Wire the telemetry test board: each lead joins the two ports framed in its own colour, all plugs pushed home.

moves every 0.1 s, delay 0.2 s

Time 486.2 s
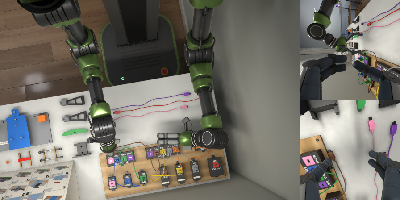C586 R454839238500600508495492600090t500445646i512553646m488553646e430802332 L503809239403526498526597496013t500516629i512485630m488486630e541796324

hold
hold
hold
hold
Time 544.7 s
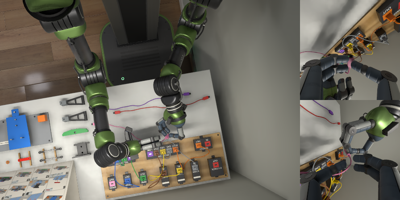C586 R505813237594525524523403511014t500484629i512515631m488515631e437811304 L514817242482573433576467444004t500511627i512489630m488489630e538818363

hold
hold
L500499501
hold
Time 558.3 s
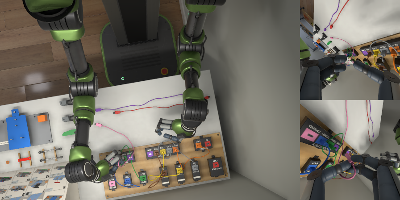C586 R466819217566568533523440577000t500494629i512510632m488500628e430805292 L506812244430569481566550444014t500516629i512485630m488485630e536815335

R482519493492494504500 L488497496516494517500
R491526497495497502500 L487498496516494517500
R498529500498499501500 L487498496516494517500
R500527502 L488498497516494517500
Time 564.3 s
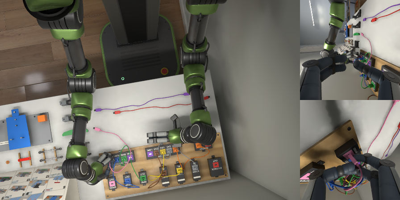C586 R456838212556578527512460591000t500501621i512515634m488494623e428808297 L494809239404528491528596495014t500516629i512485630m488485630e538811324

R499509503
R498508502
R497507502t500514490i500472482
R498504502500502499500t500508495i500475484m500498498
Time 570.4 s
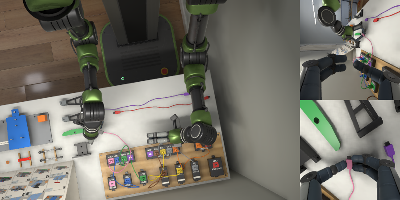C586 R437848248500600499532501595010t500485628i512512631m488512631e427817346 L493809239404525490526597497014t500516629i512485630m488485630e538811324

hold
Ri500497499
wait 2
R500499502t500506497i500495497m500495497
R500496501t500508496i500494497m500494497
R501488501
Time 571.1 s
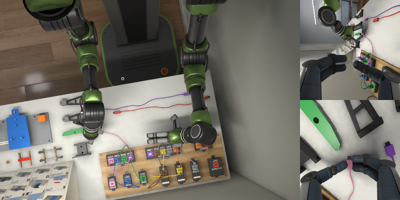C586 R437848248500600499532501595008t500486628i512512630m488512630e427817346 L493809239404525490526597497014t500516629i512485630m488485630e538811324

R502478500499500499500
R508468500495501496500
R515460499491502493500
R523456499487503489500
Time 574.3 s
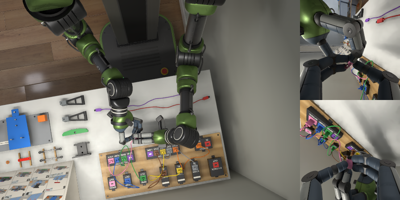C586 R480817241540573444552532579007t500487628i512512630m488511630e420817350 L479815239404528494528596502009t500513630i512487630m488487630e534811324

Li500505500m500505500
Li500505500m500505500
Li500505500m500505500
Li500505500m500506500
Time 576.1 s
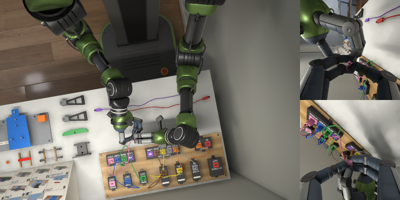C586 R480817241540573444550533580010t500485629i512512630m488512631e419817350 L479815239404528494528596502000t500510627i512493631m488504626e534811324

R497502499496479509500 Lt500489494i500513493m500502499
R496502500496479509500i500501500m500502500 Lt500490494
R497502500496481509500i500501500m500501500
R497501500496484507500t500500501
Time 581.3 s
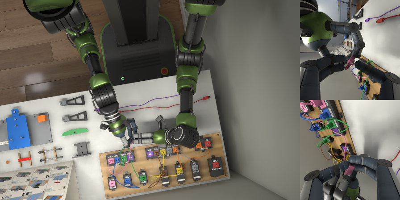C586 R479819240547577458506545589002t500491628i512506628m488513632e422816353 L479815239404528494528596502019t500519629i512483630m488482631e534811324

Rt500503499i500501501
Rt500502499
Ri500502501m500495497
hold
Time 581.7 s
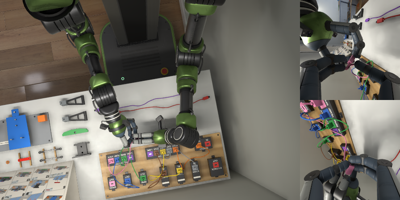C586 R479819240547577458506545589002t500490629i512507629m488513632e422816353 L479815239404528494528596502018t500518630i512483630m488483631e534811324

Rt500502499m500495498
hold
Ri500499500
Rt500503498m500495497 L500499501499499503500t500504500i500497501m500496500
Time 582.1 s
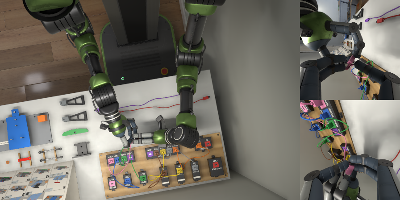C586 R479819240547577458506545589004t500490629i512508629m488513632e422816353 L479815239404528494528596502018t500518630i512483630m488483631e534811324

L501500501499499508500
L502501502498499514500
L503501502497499518500i500498500
L503501502497498521500
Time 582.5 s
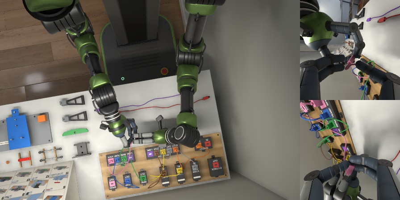C586 R479819240547577458506545589003t500490628i512508629m488513632e422816353 L479815239403524493524597501023t500521630i512481631m488481631e534811325

L504501501497498522500
L503501502497498523500
L503501502496498523500
L502502502496497522500
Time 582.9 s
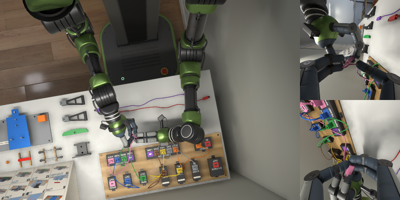C586 R479819240547577458506545589003t500490628i512508629m488513632e422816353 L480815239400500491500600498025t500522630i512480631m488480631e536813329

L501503501497497520500
L498503499498498516500
L493502496
L489501493
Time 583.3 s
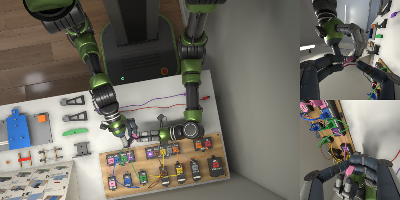C586 R479819240547577458506545589003t500490628i512507629m488513632e422816353 L481815239404474489475597493025t500522630i512479631m488479631e537814333

L488497489
L490493487
L494489488
L499486491
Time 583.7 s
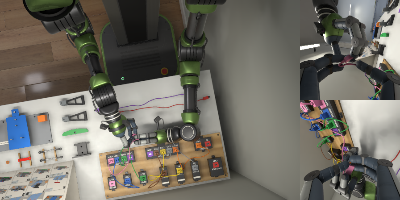C586 R479819240547577458506545589003t500490628i512507629m488513632e422816353 L478815236406469488470595492026t500522630i512479631m488479631e537814331

L504484494
L508483497
L511484499
L512485501
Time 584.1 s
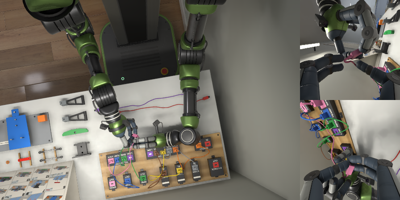C586 R479819240547577458506545589003t500490628i512507629m488513632e422816353 L477811233406469488470595493026t500522630i512479631m488479631e536813328

L513486502500500498500
L513487503500500493500
Ri500499499m500495498 L512489503501499487500
L509492503502499484500
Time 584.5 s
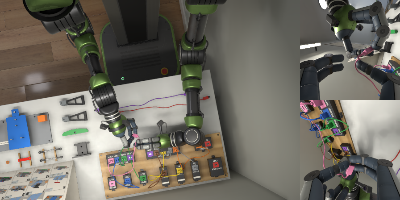C586 R479819240547577458506545589003t500490628i512507629m488513632e422816353 L481807233405470488470595493026t500522630i512479631m488479631e537812327

L507494502502499486500
L504496501501500491500
hold
L501500501500500498500
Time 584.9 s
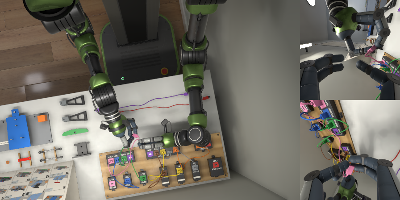C586 R479819240547577458506545589003t500490628i512507629m488513632e422816353 L485804234402487487487599495026t500522630i512479631m488479631e538812327

L500500501
hold
hold
L499504504501498495500t500496500i500504500m500504500
L498509506502496489500t500495500i500505500m500506500
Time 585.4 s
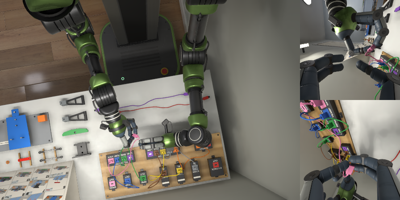C586 R479819240547577458506545589003t500490628i512507629m488513632e422816353 L485804234401489487490599495026t500522630i512479631m488479631e538812326

L497514509502495483500t500495500i500505500
L496517509502494481500t500497499i500502499m500502499
L495517510502494483500t500490494i500507496m500507496
L493516509502495486500t500497498i500503499m500503499
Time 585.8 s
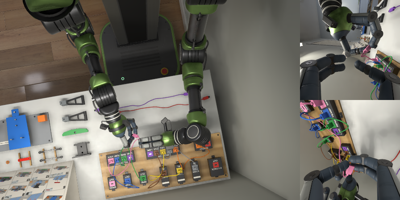C586 R479819240547577458506545589003t500490628i512507629m488513632e422816353 L484807235401499483500600496017t500518630i512483631m488484631e537813328

L491513508501497491500t500493496i500506498m500506498
L491512508t500503503i500499502m500498502
L493509508
L497506508
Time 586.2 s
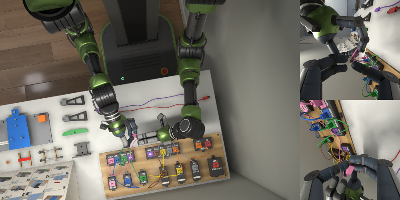C586 R479819240547577458506545589003t500490628i512507629m488513632e422816353 L482813237404517478517598499007t500512626i512488629m488488629e536814332

hold
L500501504
L500500502
Lt500496500i500504500m500504500
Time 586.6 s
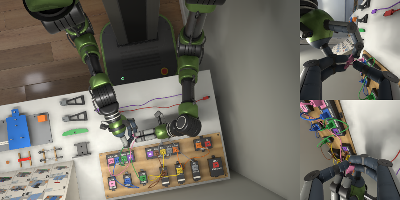C586 R479819240547577458506545589003t500490628i512507629m488513632e422816353 L481815240404518477519598499011t500514629i512487630m488486631e535815334

Li500505500m500505500
Lt500495500m500505500
Lt500495500i500505500m500505499
Rt500502499m500494497 Lt500500501i500499500m500506500
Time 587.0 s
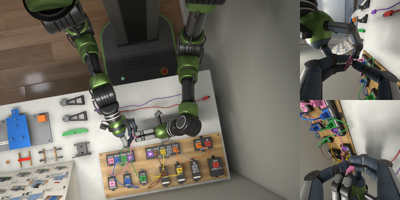C586 R479819240547577458506545589003t500490628i512507629m488513632e422816353 L481816240404518477519598499007t500512629i512489631m488488631e535815335

Lt500501500i500499500
Ri500499499 Lm500505500
Rt500503499 Lm500506499
Lm500506499
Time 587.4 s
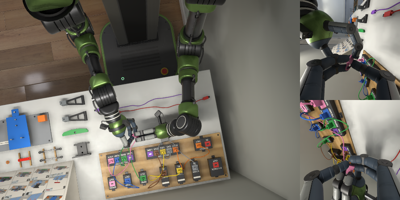C586 R479819240547577458506545589003t500490628i512507629m488513632e422816353 L481816240404518477519598499002t500511630i512490631m488493631e535815335

Lt500495497i500504498m500504497
Lt500487492i500509495m500508494
Lt500486490i500511494m500509493
Lt500486490i500510494m500510493
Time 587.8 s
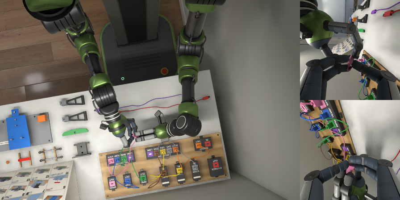C586 R479819240547577458506545589003t500490629i512507628m488513632e422816353 L481816240404518477519598499001t500511630i512490631m488496631e535815335

Ri500500501 Lt500485489i500513493m500511493
Lt500483487i500515490m500511492
hold
Rm500495498 Li500516490
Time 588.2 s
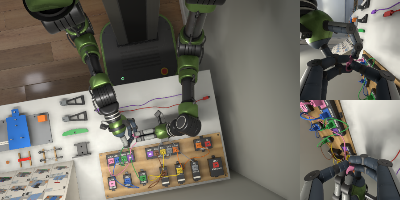C586 R479819240547577458506545589003t500490629i512507628m488513632e422816353 L481816240404518477519598499000t500507627i512491630m488500628e535815335

Rt500502499 Lm500509494
Ri500501500
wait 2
Rm500496498
Rm500496499
Rt500501500m500498500
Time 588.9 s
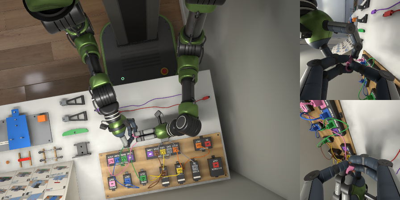C586 R479819240547577458506545589003t500490629i512507629m488513632e422816353 L481816240404518477519598499000t500507627i512490631m488501627e535815335

R500500501t500499500m500501500
Rt500498500i500502500m500502500
Rt500496500i500504500m500503500
Rt500495500i500505500m500504500
Rt500493500i500508501m500506499
Ri500507501m500503499
Rm500501499
Ri500503501
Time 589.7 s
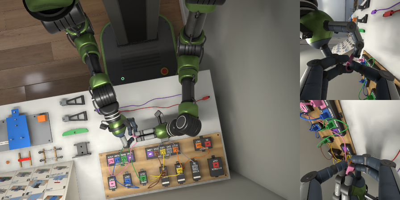C586 R479819240547577458506545589014t500484629i512513629m488518632e422816353 L481816240404518477519598499000t500507627i512490631m488501627e535815335

hold
R497498503500502500500
R493496506501504499500
R485493513502508497500 L498499498499501499500
R478490518504512495500 L496499493497503497500
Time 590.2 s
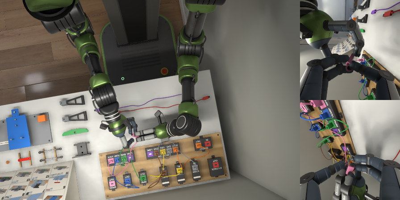C586 R479819240547577458506545589021t500481629i512518630m488519631e422816353 L481816240404518477519598499000t500507627i512490631m488501627e535815335

R475488517506511498500 L491499484494506493500
R476488511509506504500 L487498475491510490500
R480489503511500510500 L484498468489512487500
R483490498513495514500 L482498464488513486500t500483487i500517489m500510494
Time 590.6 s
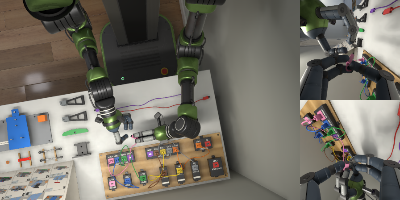C586 R472817245545577456518541589021t500481629i512518631m488519631e420815359 L479816238404520480522598496000t500507627i512490631m488501627e535814332

R485491496513493516500 L481498464488514485500t500481484i500519487m500512492
R486492496512493515500 L481497464487514485500t500479481i500521485m500514490
R490493498509494512500 L481497465487514485500t500478480i500522484m500514489
R494495499506496507500 L481497465487513486500m500514490
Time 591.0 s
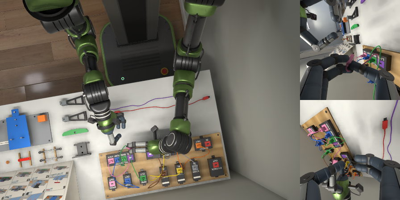C586 R466814245535588468510531595021t500481629i512518631m488519631e425817348 L474816226406533491534592479000t500507627i512490631m488502627e531808317

R497497500503498504500 L481498466487513486500
R499499501 L481498465487514485500i500523484
L481498465487514485500
L481497465487514485500
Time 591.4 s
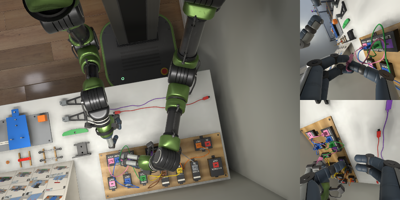C586 R463812244526594477502523597021t500481629i512518631m488519631e428818339 L468816214412548500544580460000t500506626i512490631m488503626e525799303

L481497465487513485500
L481497465487513485500
L481497466487513486500
L482498467487513486500
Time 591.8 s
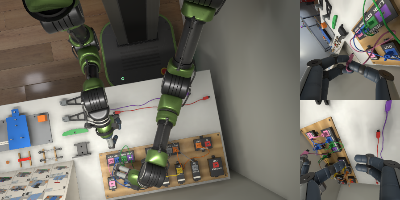C586 R462812244526594477502523597021t500481629i512518631m488519631e428818339 L461816202422563506548565441000t500506627i512490631m488503626e518786291

L486498474490510489500
L490498482492507492500
hold
L499498497t500481484i500521486m500512492
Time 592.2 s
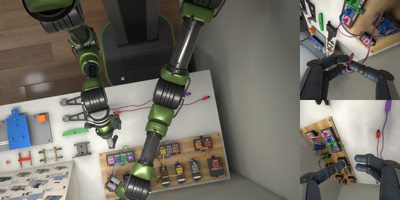C586 R462812244526594477502523597021t500481629i512518631m488519631e428818339 L455816190435575507547548426000t500506627i512490631m488503626e511771281

Lt500483487i500518488m500509494
Lt500485488i500517489m500508495
hold
hold
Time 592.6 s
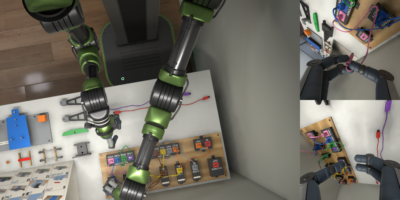C586 R462812244526594477502523597021t500481629i512518631m488519631e428818339 L454815187438578507546544423000t500506627i512490631m488502627e509767279

hold
hold
R502499501 L502499502
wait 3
L501499502
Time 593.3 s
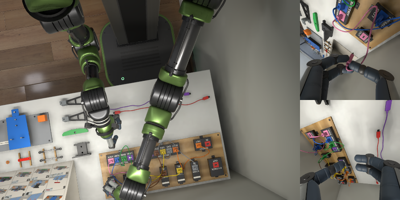C586 R463812244526594477502523597021t500481629i512518631m488519631e428818339 L454815187438578506547544423000t500506627i512490631m488502627e509767280

R500503502e500504499 L501503502e500502499
R500511502e500512499 L501510502e500509499
R501521501e500520501 L501520502e500517499
R501528501e499524503 L501528501e500522499
R501529500e499526502 L501529501e500523499
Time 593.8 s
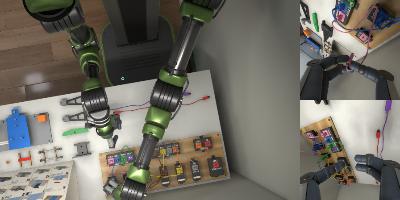C586 R463813245526594477502523597021t500481629i512518631m488519631e428819339 L454817188438578506547544423000t500506627i512490631m488502627e509769280

R501527501e500526501 L501527501e500523499
R501525501e500526499 L501524502e499523499
R500524502e500526499 L501524502e499523499
R500520501e501526496 L501520502e499523499
